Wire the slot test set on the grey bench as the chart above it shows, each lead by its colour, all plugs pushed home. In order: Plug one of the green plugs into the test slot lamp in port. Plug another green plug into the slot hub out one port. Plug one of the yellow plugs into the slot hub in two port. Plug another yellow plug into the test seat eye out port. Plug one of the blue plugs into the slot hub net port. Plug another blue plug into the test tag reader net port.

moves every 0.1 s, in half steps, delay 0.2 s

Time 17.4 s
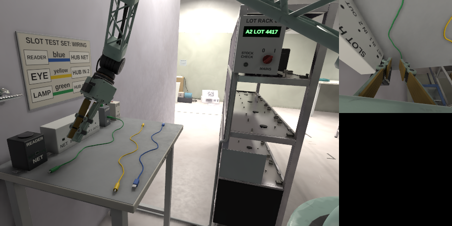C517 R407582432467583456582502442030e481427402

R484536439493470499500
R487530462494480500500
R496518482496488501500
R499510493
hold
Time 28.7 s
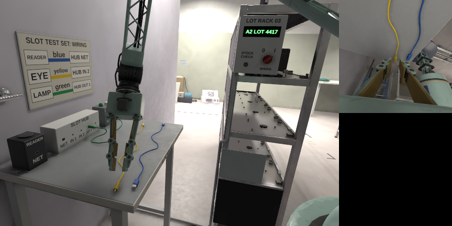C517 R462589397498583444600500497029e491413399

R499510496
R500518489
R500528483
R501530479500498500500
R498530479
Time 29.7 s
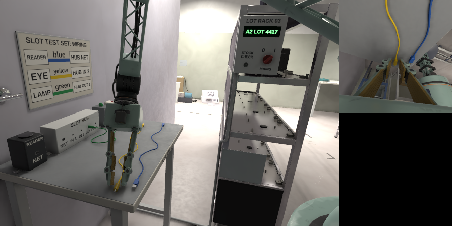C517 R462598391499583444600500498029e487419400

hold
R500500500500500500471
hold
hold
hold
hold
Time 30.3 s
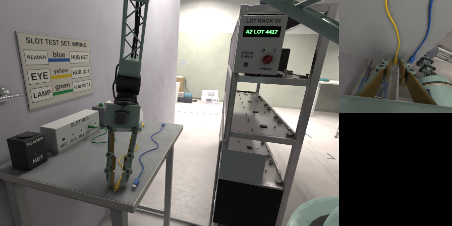C517 R462598391499583444600500498020e487419400

hold
hold
hold
R500492500500502500500
R500478500500506500500
R499460501503514500500
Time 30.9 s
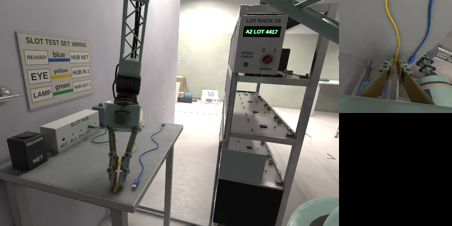C517 R462598391499583444600500498012e487419400

R497446503506526500500
R493440513506534500500
R487446524506536503500
R478462540503536503500
R472478548504536501500
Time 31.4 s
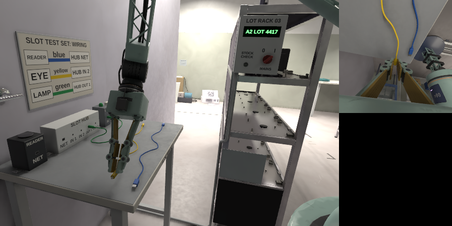C517 R460585394486586450597501474012e496405394

R468490558504536501500
R467498560506538503500
R468500561506538503500
R467500563506538503500
R465498564506538503500
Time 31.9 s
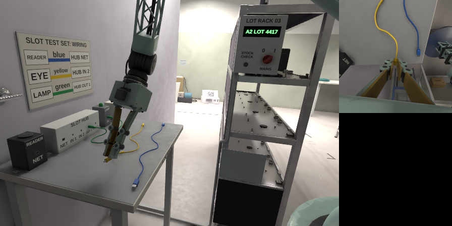C517 R452582408471587460583502444012e501403395

R465500564504538504500
R465500564504540504500
R464500565504540504500
R464498565504538504500
R465498567504538504500
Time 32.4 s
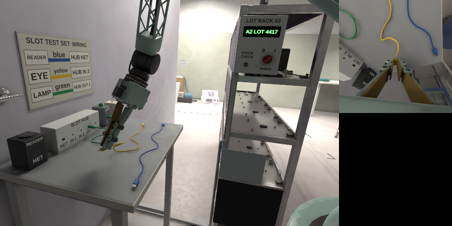C517 R443582425459587474559504419012e503404397

R464500568504538504500
R464500568503538503500
R464500568503538503500
R464498568503538506500
R462500570503538506500
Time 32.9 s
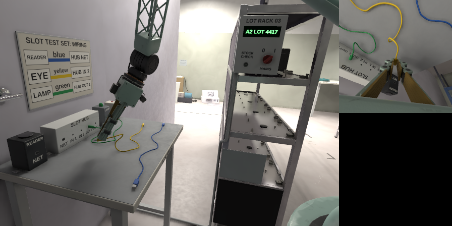C517 R434581443451587490528504404012e502406399

R461500568501538507500
R457500567501538507500
R452504565500538506500
R445514558499538507500
R437522547499536507500
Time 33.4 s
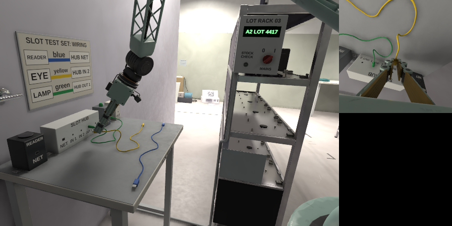C517 R423582461447585505495503400012e498411401

R441522532500528506500
R456518516500518503500
R475510509
hold
R497502500501500501500
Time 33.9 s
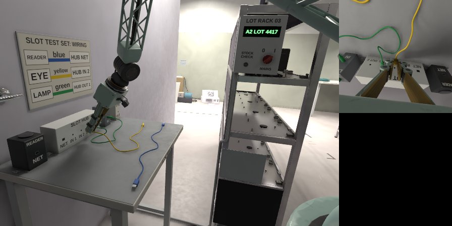C517 R411586469447583514474500403012e490418401

hold
hold
hold
R496500499
R490500499
R486500500
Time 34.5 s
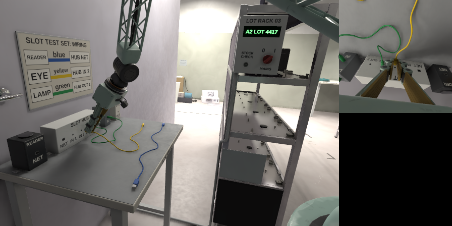C517 R411586469446583515474500404012e490418401

R486500503
R487500504
R489500503
R489500503
R490500504
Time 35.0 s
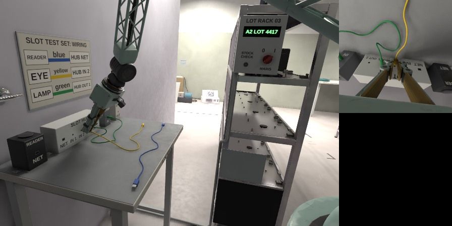C517 R407587470446583515474500403012e488419401

R487500504
R486500506
R483500506
R483500506
R483498506
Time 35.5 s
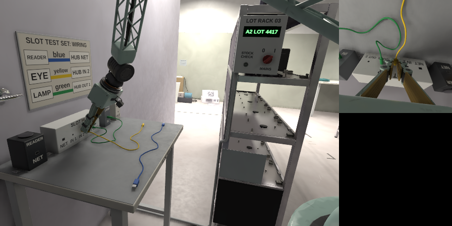C517 R406587470447584514474500403012e487420401

hold
hold
R496500501
R500500500500500503500
hold
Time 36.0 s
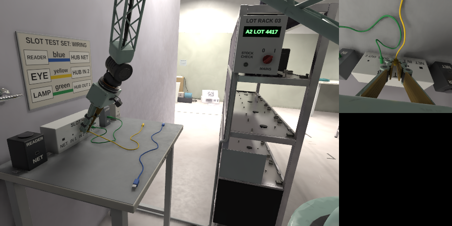C517 R405587470446583515474500404012e486420401

R500500500
hold
hold
R499500499501500501517
R499498499499500499500
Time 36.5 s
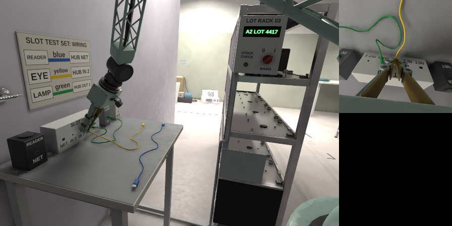C517 R405587470446583514474500403012e487420401

hold
R500500500
hold
hold
R501496501
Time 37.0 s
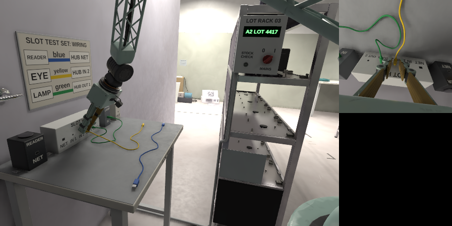C517 R405587470446583515474500404029e487420401

R510486498500504503500
R521474498500508503500
R537466505499516507500
R547470518499526510500
R553482529500530511500
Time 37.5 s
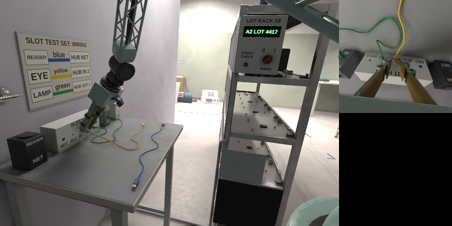C517 R408583470445582517470500405029e490415399

R553494535500532508500
R551502542501532507500
R551502542504532504500
R551504542504532501500
R550504543506534500500
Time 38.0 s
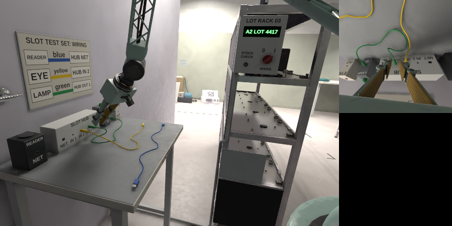C517 R422579479445577533444496417029e497412400

R551504545506534497500
R550504543506534497500
R550504543504532496500
R550504543506532494500
R550502543506534494500
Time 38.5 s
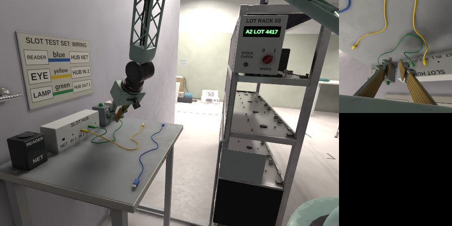C517 R435581490456575550423497436029e498412401

R550504543504534493500
R550504543503534494500
R550504543503534494500
R550504543503534494500
R550506543501534496500
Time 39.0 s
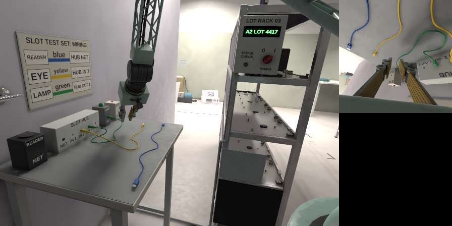C517 R449582502474575561408500461029e497414402

R546510545500534497500
R541516546497532497500
R532524545496530499500
R520530542497528500500
R507528530499520501500
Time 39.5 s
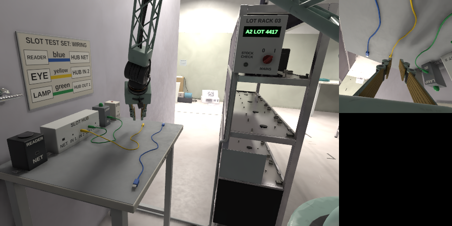C517 R462584513493577563401501488029e496420406

R500518517500512500500
R499508507
hold
hold
hold
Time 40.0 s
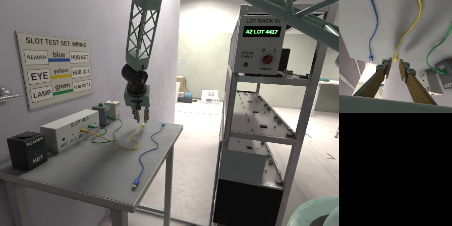C517 R464590519501578562400500501029e494425409

R500506508
R500514514
R500526523500502500500
R500530525
R499530527
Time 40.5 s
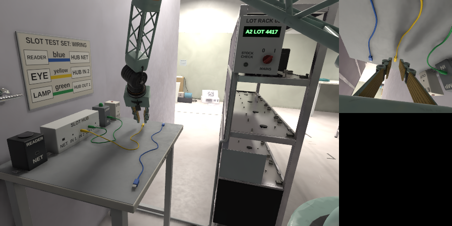C517 R464592521501578562400500502029e493429411

R499522521
R497516514501500501500
R499508510
hold
hold
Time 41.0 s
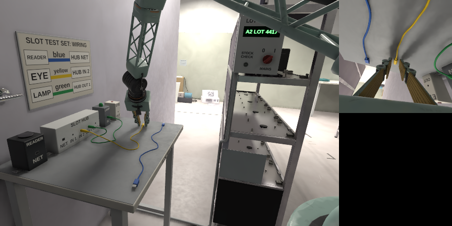C517 R464598526502578562400500503029e493435414

hold
R500502500500500500471
hold
R500500500
hold
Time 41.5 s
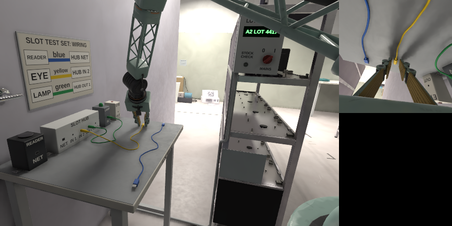C517 R464599526502578562400500502029e493435414

hold
hold
R500492500500498500500
R500478500497494500500
R500462500494486503500
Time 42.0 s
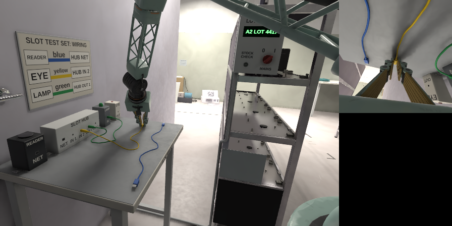C517 R464598526502578562400500502012e493435414

R497450500490474504500
R494446506489464506500
R489448514490460507500
R482460524492460509500
R472470537494460509500
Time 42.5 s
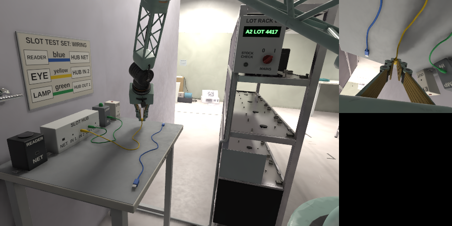C517 R462587527488581557402498482012e504424413

R468480544496460507500
R461484551497458509500
R462490550500458508500
R465494547501458507500
R464494546504460507500
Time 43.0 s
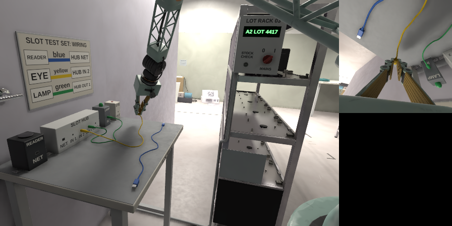C517 R455582536467583545414493449012e513430420

R465498541507460507500
R462502539507460507500
R464504534507460507500
R463510529509460506500
R461512526509460506500
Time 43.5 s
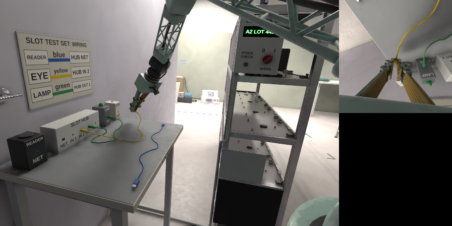C517 R446582546451581532438493422012e516446429

R459514522510462504500
R462516516510464504500
R466514512509472506500
R473514507506484506500
R483510503504494504500
